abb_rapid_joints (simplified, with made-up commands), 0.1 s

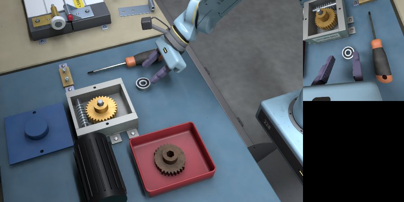R joints 6 29 -43 132 96 59 27, 484 -240 55, 75 -1 -66, -1 -100 0, 48. Torso joints 439. Camera 695 354 698, -22 -58 -78, -94 35 0
MoveAbsJ [5.6,29.4,-43.2,131.5,95.7,58.8,26.9], v10, fine, tool0;
g_MoveTo 48.0;
Set_torso [438.7];

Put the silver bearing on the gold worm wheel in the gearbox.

MoveAbsJ [6.6,31.2,-42.6,131.9,96.9,60.6,24.3], v100, fine, tool0;
